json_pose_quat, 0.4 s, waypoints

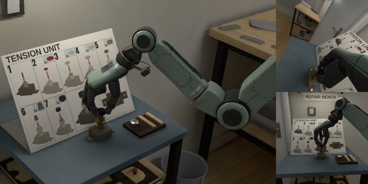R 270 577 100, 0 -1 -100, -3 100 -1, 16, tips 19 37 148, 31 72 150, 8 73 149, -14 50 69. Base. Camera -924 693 850, 86 -16 -49, -14 -99 8
{"arm": {"position": [0.270, 0.577, 0.100], "rotation": [0.002, -0.017, 1.000, -0.003], "gripper": 0.016, "thumb": [0.019, 0.037, 0.148], "index": [0.031, 0.072, 0.150], "middle": [0.008, 0.073, 0.149], "ring": [-0.014, 0.050, 0.069]}, "base": [0.000, 0.000, 0.000]}

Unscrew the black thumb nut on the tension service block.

{"arm": {"position": [0.271, 0.578, 0.100], "rotation": [0.001, -0.205, 0.979, -0.002], "gripper": 0.001, "thumb": [0.022, 0.072, 0.133], "index": [0.028, 0.053, 0.142], "middle": [0.007, 0.058, 0.141], "ring": [-0.014, 0.052, 0.068]}, "base": [0.000, 0.000, -0.001]}
